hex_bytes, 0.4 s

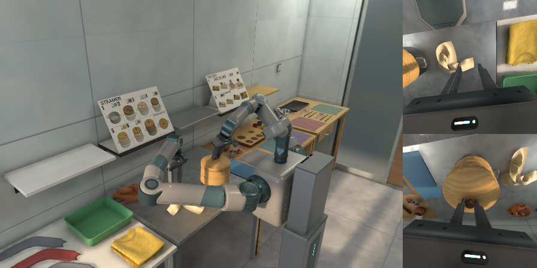R 98 885 1672, -24 91 34, -82 0 -58, 27. L -125 928 1429, 0 100 0, -63 0 -77, 50. Base. Camera 1126, 1 40 92, 100 -1 0

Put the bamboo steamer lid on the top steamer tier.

8137FC829800800800FFB8008008008008008009C6800800800
